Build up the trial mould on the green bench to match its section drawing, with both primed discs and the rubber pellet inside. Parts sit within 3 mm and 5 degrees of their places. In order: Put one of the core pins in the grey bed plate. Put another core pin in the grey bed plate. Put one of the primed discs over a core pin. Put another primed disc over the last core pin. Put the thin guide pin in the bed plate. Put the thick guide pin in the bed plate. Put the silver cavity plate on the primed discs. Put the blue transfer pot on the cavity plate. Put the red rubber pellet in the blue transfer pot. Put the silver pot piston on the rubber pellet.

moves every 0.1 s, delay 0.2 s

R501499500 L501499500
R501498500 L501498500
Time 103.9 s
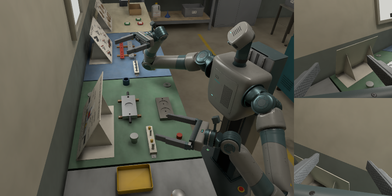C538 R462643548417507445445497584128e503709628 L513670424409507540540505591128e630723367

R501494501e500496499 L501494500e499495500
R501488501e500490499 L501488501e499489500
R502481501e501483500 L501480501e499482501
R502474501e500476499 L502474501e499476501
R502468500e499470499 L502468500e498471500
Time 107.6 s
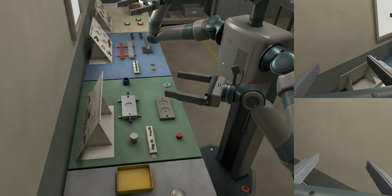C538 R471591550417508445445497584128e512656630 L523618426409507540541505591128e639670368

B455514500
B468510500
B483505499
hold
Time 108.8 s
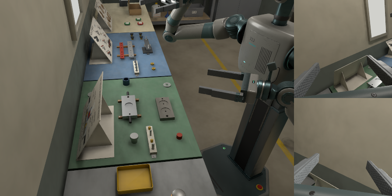C538 R498590553416507446445497584128e539656633 L549617429409507540541505591128e665670372

hold
hold
hold
hold
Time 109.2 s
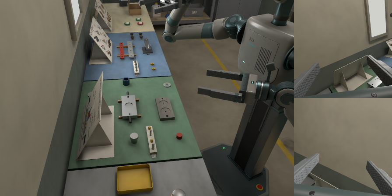C538 R497590553416507446445497584128e539656633 L548618429409507540541505591128e665670372

R494505496501501498500
R486512491503502496500
R473522483505505492500
R463531476506506489500
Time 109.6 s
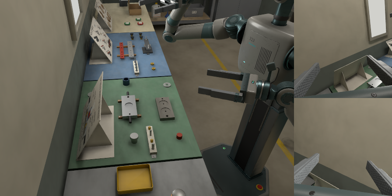C538 R496591553416508446446497584128e539656633 L549618429409507540541505591128e665670372

R455537471507508486500
R452541469507508485500
R450542469508509484500
R450543469507509484500
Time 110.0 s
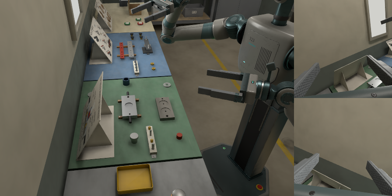C538 R484601545415522453451498587128e535656626 L548618429409507540541505591128e665670372

R451542468507509484500e482489464
R451543468507509484500e484486467
R451542469506509484500e484477470
R451542469506509483500e484478465
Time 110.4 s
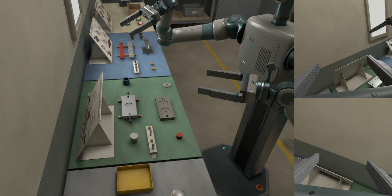C538 R467615535416541463459498591128e528654613 L548618429409507540541505591128e665670372

R451542470505509483500e485476466
R451542469505509483500e485477457
R451541469504509484500
R452541469504509484500
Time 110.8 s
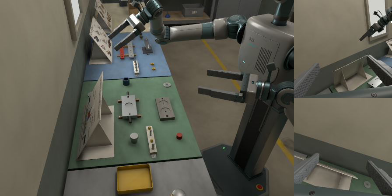C538 R451629525423558475468499595128e523647603 L549618429409507540541505591128e665670372

R453540469503509484500
R454539470503509484500
R458537472502508485500
R462534474502508486500
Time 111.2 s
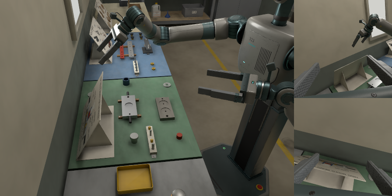C538 R435642514433573485478500597128e519641586 L548618429409507540541505591128e665670372

R469531478501506489500
R477526483501505492500e503472450
R485519490501503495500e504477467
R492510496e502484479
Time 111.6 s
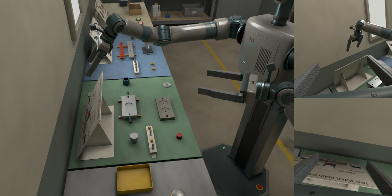C538 R423653506445583492486500599128e519633566 L548618428409507540541505591128e665670372

hold
R500501501
R501500501499500500500
hold
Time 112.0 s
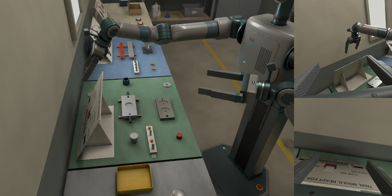C538 R420657504447585494488499599128e519627558 L549618428409507540541505591128e666670372

hold
R510502502499500501500
R521504504499501503500
R535509507499501504500
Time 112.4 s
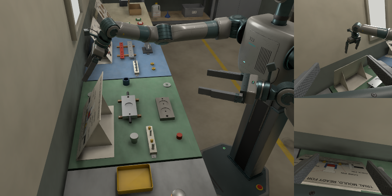C538 R420657504447585493488500599128e519627558 L549618428409507540541505591128e666670372

R545511508499500506500
R555513509499500506500
R563515509499500507500e504534549
R568519508499499507500e507533548
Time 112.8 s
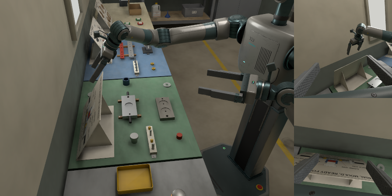C538 R430660505443582493488500599128e519637568 L549618428409507541541505591128e666670372

R570525505499497507500e507524546
R568533501499493505460e509523542
R564541496500490502460e510522536
R559549491500486499460
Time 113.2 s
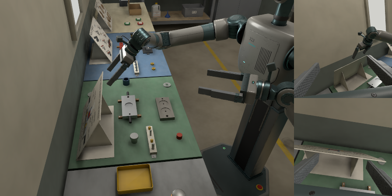C538 R451666507436576491487500599128e521648584 L549618428409507541541505591128e665670372

R554555486500483498460
R550559484500481497460
R549560482501480496478
R549560482501480496500
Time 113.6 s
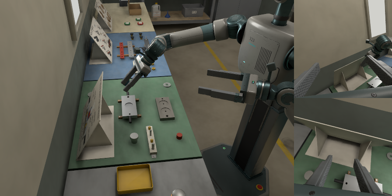C538 R469682504437575482472500596048e524656595 L549618428409507541541505591128e665670372

R549560482501479496500
R549560482501480497500
R548559483501480497500
R547558484502481497500e514525508
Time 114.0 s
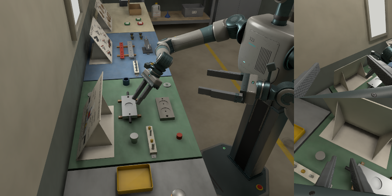C538 R484701498445578470452500588036e529666600 L549618428409507541541505591128e665670372

R544557485501481498500e514522506
R536551488501484498500
R526542492501489499500
R516529496500493499500
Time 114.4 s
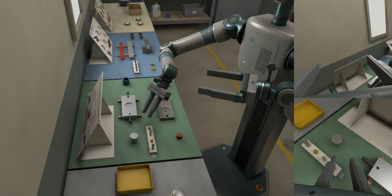C538 R498720492454580461435500576036e534674603 L549618428409507540541505591128e665670372

R509516498
hold
hold
R501500501500500500500
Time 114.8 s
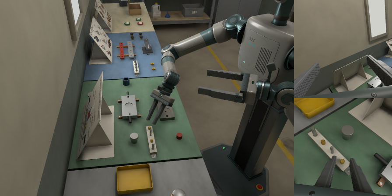C538 R503729491458580458429500570036e537679604 L549618428409507540541505591128e665670372

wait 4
R502498501
hold
hold
hold
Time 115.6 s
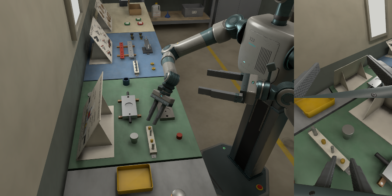C538 R504729491459581458429500570036e537679604 L549618428409507540541505591128e665670372

R498504500
R496510498
R494518495
R492522493
R493521493
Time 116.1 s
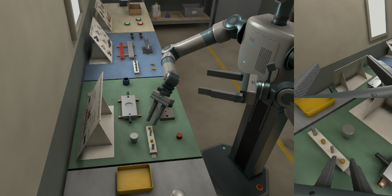C538 R503731490459581458429500570036e537680604 L549618428409507540541505591128e665670372

R493517494
R496510497
hold
R500501500
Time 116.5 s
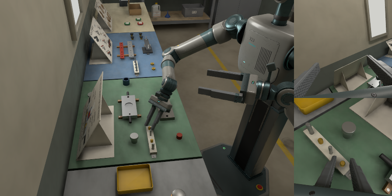C538 R500738488459581458429500570036e539682601 L549618428409507540541505591128e665670372

hold
R501499500500500500464
hold
hold
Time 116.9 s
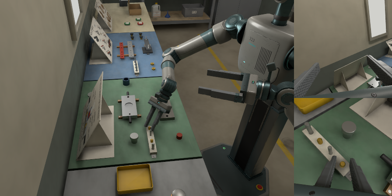C538 R500739488459581458429500570031e539683601 L549618428409507540541505591128e665670372

hold
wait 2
R500492501
R500484501
R500475502
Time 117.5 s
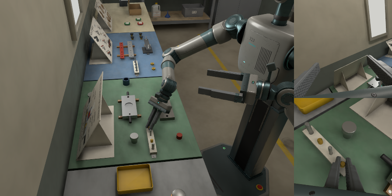C538 R500739487459581458429500570014e539683600 L549618428409507540541505591128e665670372

R502470504
R506472514e493485511
R511477526
R516486541
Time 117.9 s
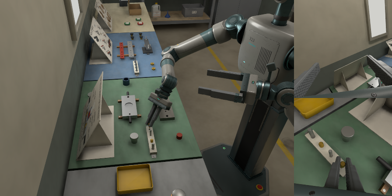C538 R500731488459581458429500570014e537681601 L549618428409507540541505591128e665670372

R521494552500501500500
R524500559
R526504563
R526505564e525483561
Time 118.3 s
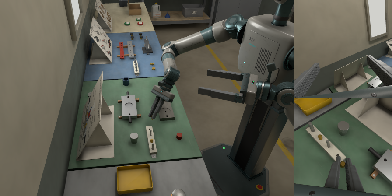C538 R505727500458581458429500571014e538677611 L549618428409507541541505591128e665670372

R526506564e527479561
R526507564e529475560
R527507564e531473558
R526507562e532470555
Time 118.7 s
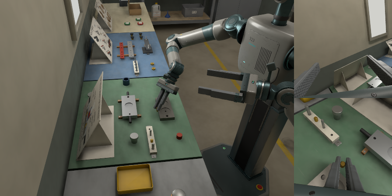C538 R513729520458580458430500571014e546673631 L549618429409507541541505591128e665670372

R524508557500501500500e530470548
R519509545e525476536
R514510532
R508507518
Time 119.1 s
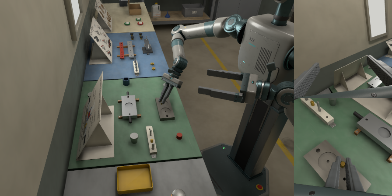C538 R521731540458580458430500571014e556664649 L549618429409507541541505591128e665670372

R504504509
hold
hold
hold
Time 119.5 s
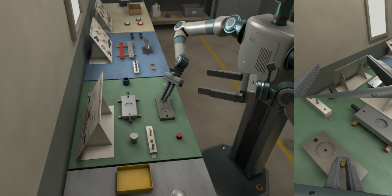C538 R523734546458580458430500572014e561659656 L548618429409507540541505591128e665670372

hold
R501500500
R501501500
R501503500
R501504500
R501505500
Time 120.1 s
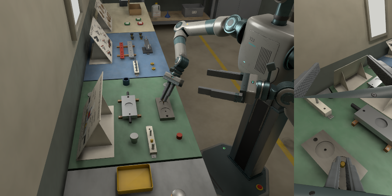C538 R523734546458581459430500572014e561659656 L548618429409507540541505591128e665670372

R501506500
R501506500
R501506500
R501506500
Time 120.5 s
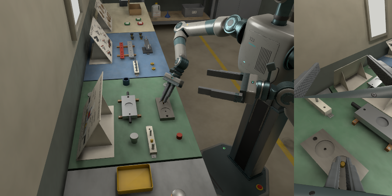C538 R523736546458581459430500572014e561660656 L548618429409507540541505591128e665670372

R501506500
hold
R501502501
hold
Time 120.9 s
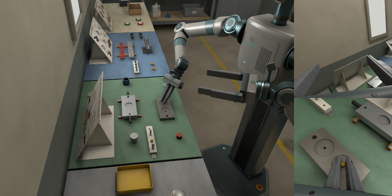C538 R523738546458581459430500572014e562662655 L548618429409507540541505591128e665670372

hold
hold
R501499500501500500512
hold
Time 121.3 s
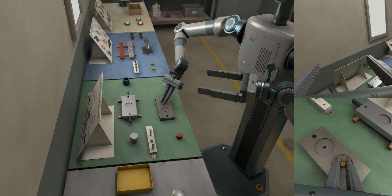C538 R523739546458580458430500572014e562662655 L549618429409507540541505591128e665670372

R501498499
R501492498
R500485495500499500510
R497480482500496500500
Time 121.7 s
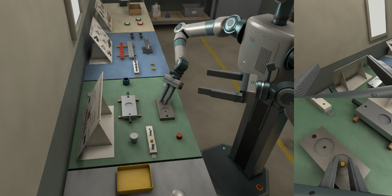C538 R523739546458581459430500572026e562662655 L548618429409507540541505591128e665670372

R493479467500494500500
R489482449499491500500
R486486439499490500500e467520454
R485490433499489500500e464520447
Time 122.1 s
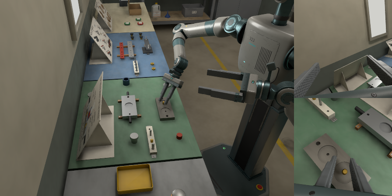C538 R522733540459581457427500569036e559662652 L549618429409507540541505591128e665670372

R485491430500488500500
R486492429500488500500
R486492429500487501500
R486492429500488501500
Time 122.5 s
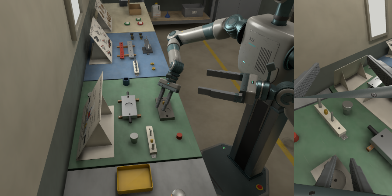C538 R517730518465581452419500559036e548669637 L548618429409507540541505591128e665670372

R485492430499488501500e472505438
R485492430499488500500
R485493431499488500500
R486495433499488500500
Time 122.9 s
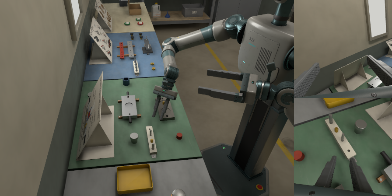C538 R512728496472581448412500548036e539673618 L549618429409507540541505591128e665670372

R487498438499489501500
R490503452500492501500
R493507468500494501500
R497507483
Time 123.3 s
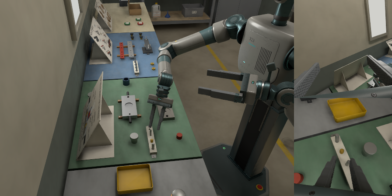C538 R507728474479580444407500536036e532673599 L549618428409507540541505591128e665670372

hold
hold
hold
hold
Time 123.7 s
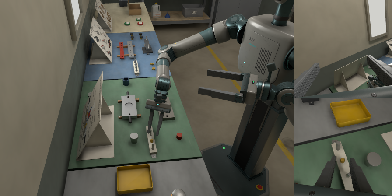C538 R506730468480580444405500532036e531673590 L549618428409507540541505591128e665670372

R499504499499500500500
R498509496
R497516492
R497520489
R497520490
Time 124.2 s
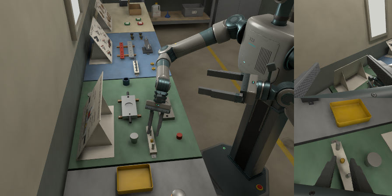C538 R505731467480580443405500532036e531674590 L549618428409507540541505591128e665670372

R498516491
R499510494
hold
hold
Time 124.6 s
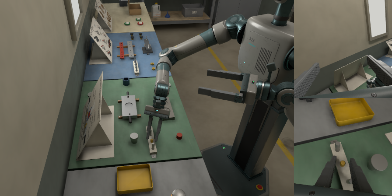C538 R504737464481580443405500532036e532677586 L549618428409507540541505591128e665670372

R500499501
hold
R500499501500500500464
hold
hold
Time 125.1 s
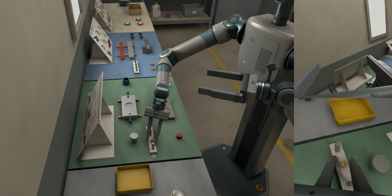C538 R504739463481580443405500532036e533678585 L549618428409507540541505591128e665670372

hold
hold
hold
R501491501
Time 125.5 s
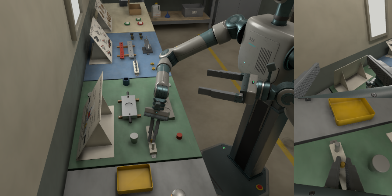C538 R504739463481580443405500532014e533678585 L549618428409507540541505591128e665670372

R501482501e494490500
R501468501e491483501
R501459502e489479502
R502458504e490480504
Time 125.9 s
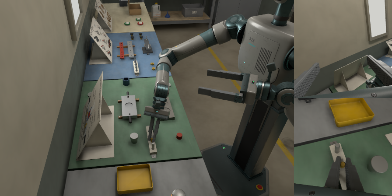C538 R504736463480580443405500532014e532677585 L549618428409507540541505591128e665670372

R503463509500501499500e492483507
R508475522500503499500
R512485536500505500500
R517496551500507500500
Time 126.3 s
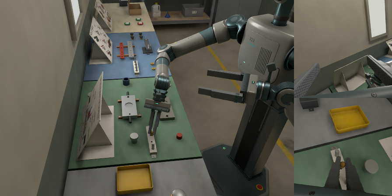C538 R504724464480580443406500533014e529671586 L549618428409507540541505591128e665670372

R521503560499508500500
R523508565500508500500
R524512566500508500500
R524513566500508500500e523501559
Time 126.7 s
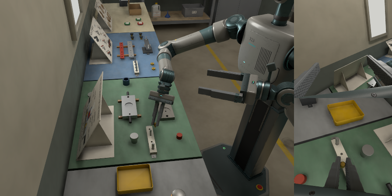C538 R509722480476580445408500540014e531671599 L549618428409507541541505591128e665670372

R524513566500509499500e526499559
R524513567500509499500e528495559
R524513567500509499500e530492558
R523514564500508500500
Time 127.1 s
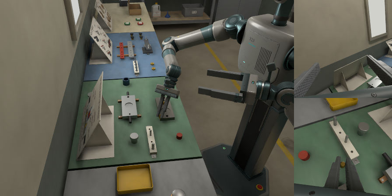C538 R517726501471580447413500548014e539672619 L549618428409507541541505591128e665670372

R521515560501507500500
R517515547501506500500
R512513534
R507509519
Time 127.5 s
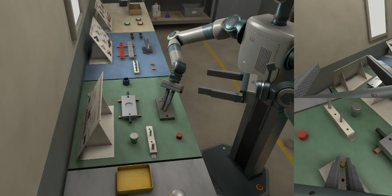C538 R523731521466580450417500556014e549670637 L549618429409507541541505591128e665670372

R504505509500501500500
hold
hold
hold
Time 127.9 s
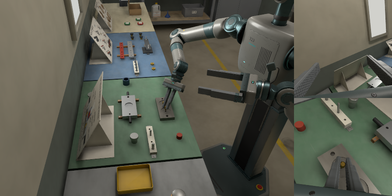C538 R525734527465580451419500558014e553668644 L548618429409507540541505591128e665670372

hold
R501500500
R501501500
R501503500
R501505500
R501506500
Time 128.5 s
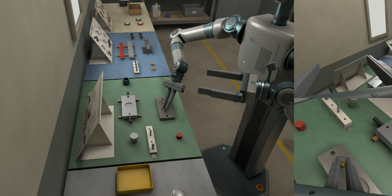C538 R526735527465580451419500558014e554668644 L549618429409507540541505591128e665670372

R501506500
R500506500
R500506501
R501506501
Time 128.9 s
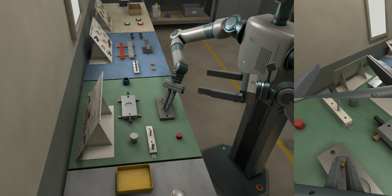C538 R526737527465580451419500558014e554669644 L549618429409507540541505591128e665670372

R501505501
R501504500
hold
hold
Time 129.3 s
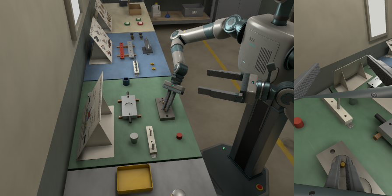C538 R526739527465580451419500558014e555670643 L549618429409507540541505591128e665670372

R501500501
hold
hold
R501500501500500500512
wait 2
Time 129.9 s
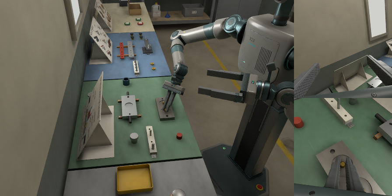C538 R526739527465580451419500558017e555671643 L549618429409507540541505591128e665670372

hold
R500495500
R499488501
R490482504499502501540
R477480510499505501540
R461483517498508502540e497482508
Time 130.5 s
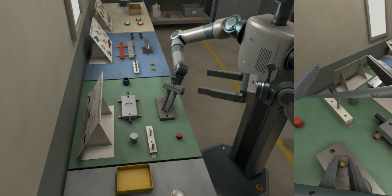C538 R525738527465580451419500558026e555670644 L549618429409507540541505591128e665670372

R447488522498510502521e497481509
R437493526497511503500e498483508
R432496528497512503500
R431497529497513503500
